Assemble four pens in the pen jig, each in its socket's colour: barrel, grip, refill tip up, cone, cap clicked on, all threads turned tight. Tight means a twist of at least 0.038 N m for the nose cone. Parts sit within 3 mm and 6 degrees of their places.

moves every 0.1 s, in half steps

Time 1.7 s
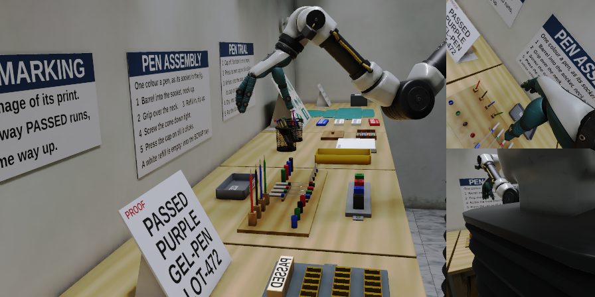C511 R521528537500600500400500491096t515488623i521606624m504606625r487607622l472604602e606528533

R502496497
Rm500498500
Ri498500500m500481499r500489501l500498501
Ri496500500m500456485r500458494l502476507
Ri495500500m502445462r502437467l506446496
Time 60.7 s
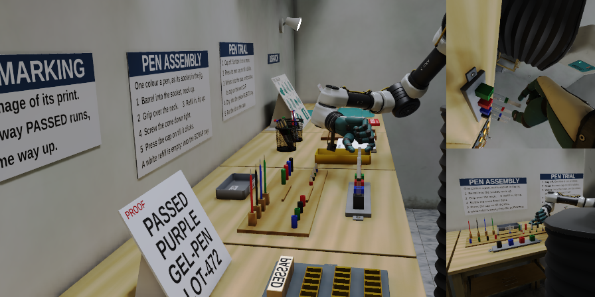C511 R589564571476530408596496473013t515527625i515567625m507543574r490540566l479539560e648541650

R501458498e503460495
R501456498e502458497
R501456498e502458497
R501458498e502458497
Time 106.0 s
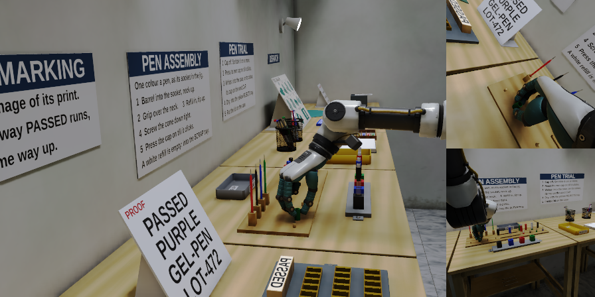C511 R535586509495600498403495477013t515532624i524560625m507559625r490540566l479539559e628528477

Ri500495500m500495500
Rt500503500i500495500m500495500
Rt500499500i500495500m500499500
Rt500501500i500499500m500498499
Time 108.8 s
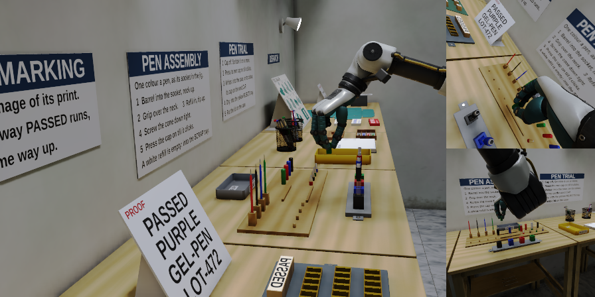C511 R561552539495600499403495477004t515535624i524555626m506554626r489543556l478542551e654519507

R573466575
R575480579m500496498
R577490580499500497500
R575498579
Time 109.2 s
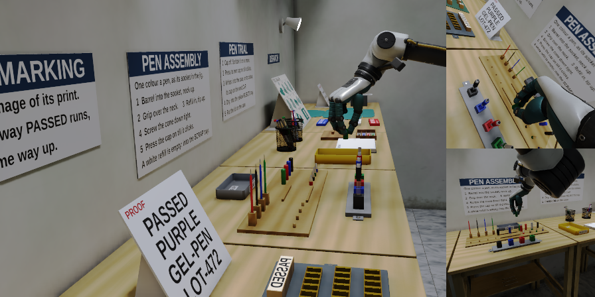C511 R574548554496600499403495477005t515535624i524554625m506554626r489543556l478542551e667506520

R571500574
R554506555
R536510536
R516508516
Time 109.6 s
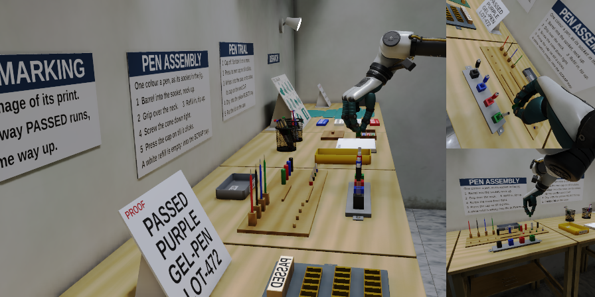C511 R587549568496600499403496477005t515535624i524554625m506554626r489543556l478542551e672499525

hold
hold
hold
hold
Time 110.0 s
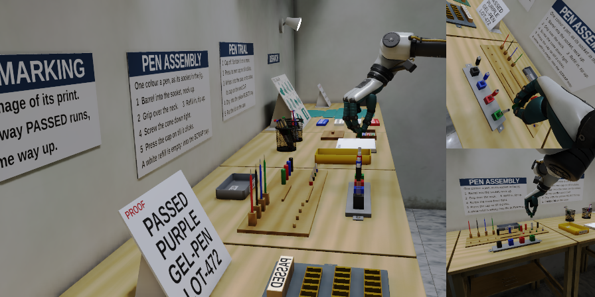C511 R588550569496600499403496477005t515535624i524554625m506554626r489543556l478542551e672499525

hold
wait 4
R502510497
R502524497502500501500
R499532497
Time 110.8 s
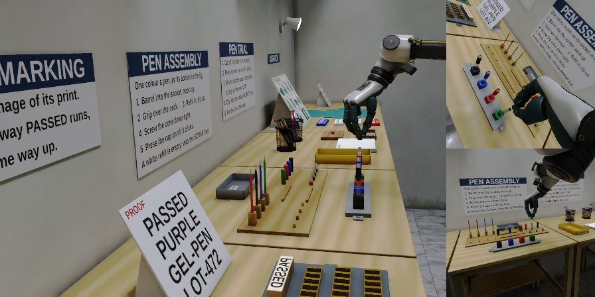C511 R588553569496600499403496477005t515535624i524554625m506554626r489543556l478542551e672500524

R499530497
R501524498
R501516498
hold
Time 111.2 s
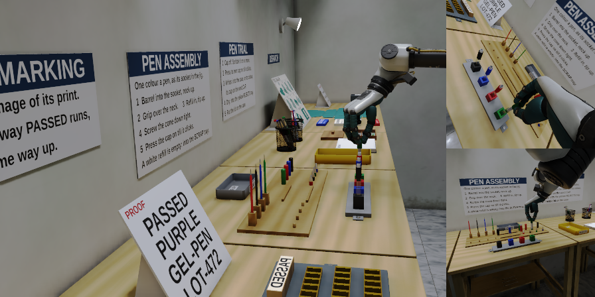C511 R588558570496600499403496477005t515535624i524554625m506554626r489543556l478542551e670503522

hold
R501500496t500509497
Rt500510496i499495498m500495497
Rt500511496
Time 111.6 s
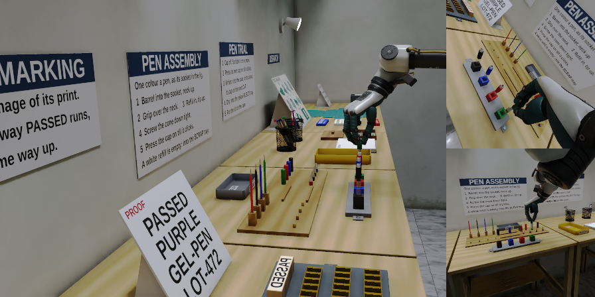C511 R588559569496600500403496477004t515535624i524554625m506554626r489543556l478542551e670503522

R499504497t500513496i498494498m500493497
R499514497t500514496
R501524498
R501530498
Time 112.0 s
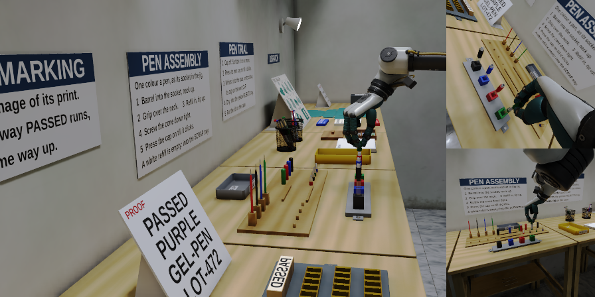C511 R588561569496600500403496477004t514535624i523554625m506554626r489543556l478542551e669504521

R501534498
R501536496i499493497
R501530496
hold
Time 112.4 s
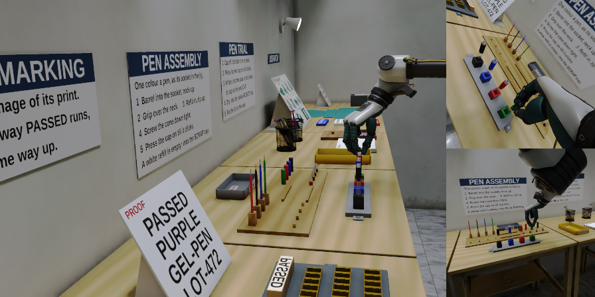C511 R588567569496600500403496477004t514535624i524553625m506554626r489543556l478542551e666507520

R501506498
R501500498
R501498498
hold
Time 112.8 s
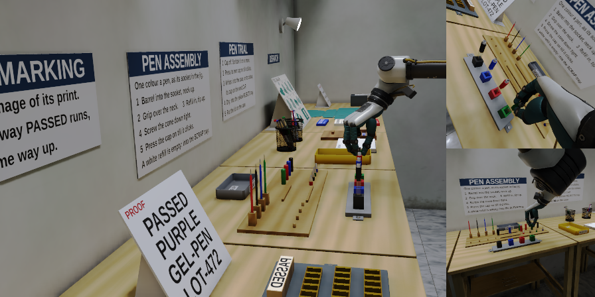C511 R588567569496600500403496477004t514535624i524553625m506554626r489543556l478542551e666507520

hold
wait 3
Rt501508498i499497499m500496498
Rt500501500i500499500m500499500
Rt500498500i500502500m500502500
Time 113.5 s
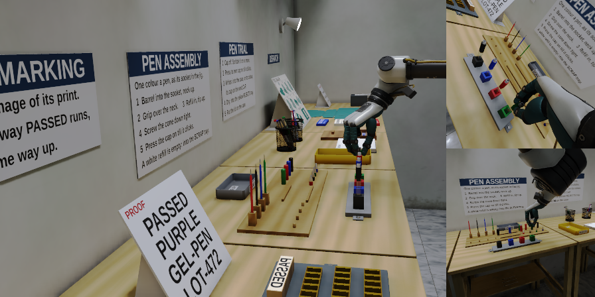C511 R588567569496600500403496477005t515534624i524554625m506554626r489543556l478542551e667507520

Rt500496500i500504500m500504500
Rt500492500i501510500m500512500r500499502l500499501
Rt500492500i500511500m500512500r500499504l500499504
Rt500497500i500507500m500507500l500499503
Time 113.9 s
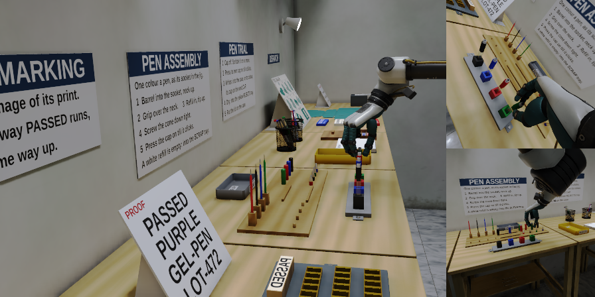C511 R588567569496600499403496477018t514529624i524560625m506562626r490542557l478541551e666507520

Rt501501500m500501500r500499506l501499505
R499484497l501500503
R499464497r500501503l500500503
R499446497r500500502l500500502
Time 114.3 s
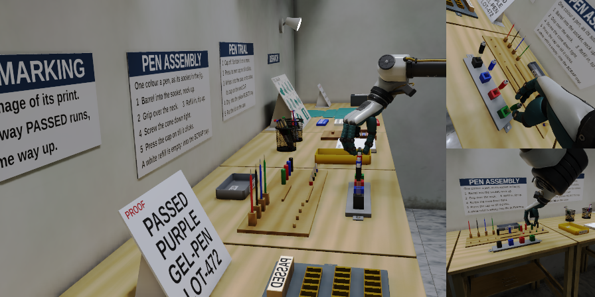C511 R588564569496600500403496477022t515528624i524565625m506566626r490541563l478540557e668506520

R502438497r500500502
R502448497r500499502l501500501
Rl501500501
R499490497r500499501
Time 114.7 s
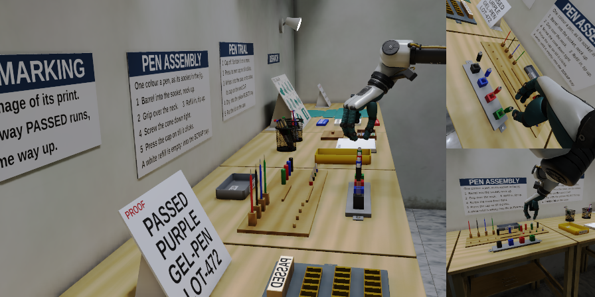C511 R588555569496600500403496477022t515528624i524565625m506566626r490541565l478540558e671501523

hold
Rl500499501
hold
Rt500497501i500505502m500497498
Rt500485502i498518503m499486487
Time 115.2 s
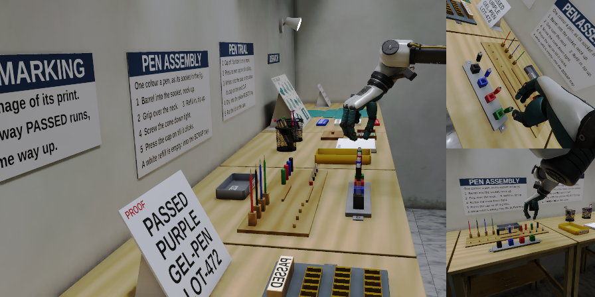C511 R588555569496600499403496477023t515528625i524566626m506565625r490540566l478539560e671501523

Rt500471501i495530501m499479470
Rt500468499i495531498m500482457
Rt500473497i494523496m501492464l501500500
Ri495511497m501499483
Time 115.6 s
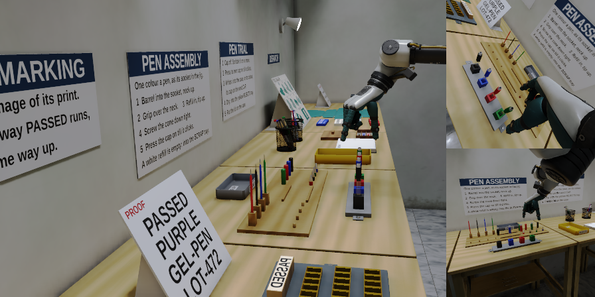C511 R588555569496600499403496477058t515498626i519598626m506543587r490540566l478539560e671501523

Rm500500495
Rm500501497
R499496494t500508501i499496501
R486494488t500516501i500484501
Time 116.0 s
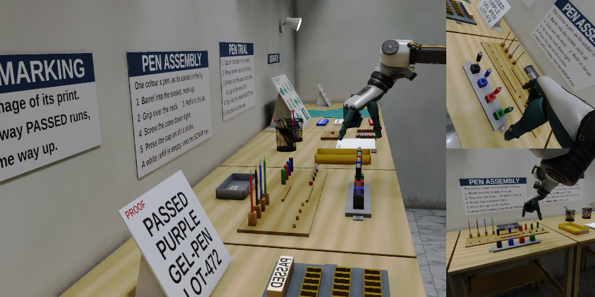C511 R588555569496600499403496477071t515488623i515605624m506544575r490540566l479539560e671501523

R468492476t500515501i500484501
R443490460502502501500t500512500i500488500
R423490446502504501500t500513500i500488500
R413488440t500514500i500487500
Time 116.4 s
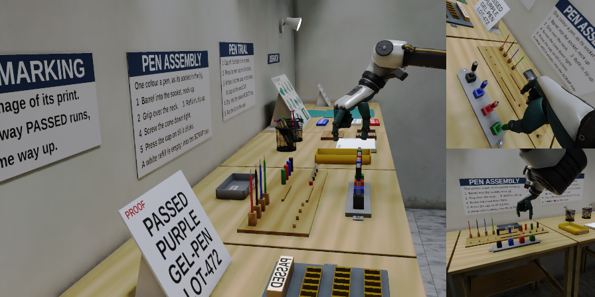C511 R580554564496600500403496478045t515506624i515587625m506544574r490540566l479539560e665507519

R411488439500504500500t500513500i500488500
R409488437t500510500i500488500
R409488437499504502500t500509500i500488500
R411488439501504503500t500508500i500489500
